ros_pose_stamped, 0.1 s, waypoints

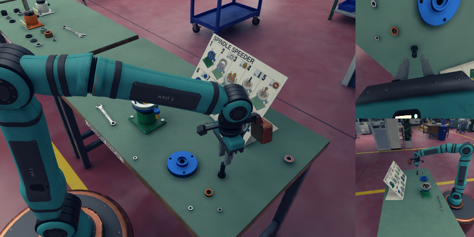R 580 -283 100, 0 0 -100, 26 97 0, 30. Camera 118 -678 789, 43 61 -66, 82 -58 -1
pose: {position: {x: 0.5799, y: -0.2831, z: 0.1003}, orientation: {x: -0.131, y: -0.991, z: -0.002, w: 0.002}}
gripper: {position: 0.0298}

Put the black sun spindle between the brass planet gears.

pose: {position: {x: 0.5799, y: -0.2830, z: 0.0803}, orientation: {x: -0.131, y: -0.991, z: -0.003, w: 0.003}}
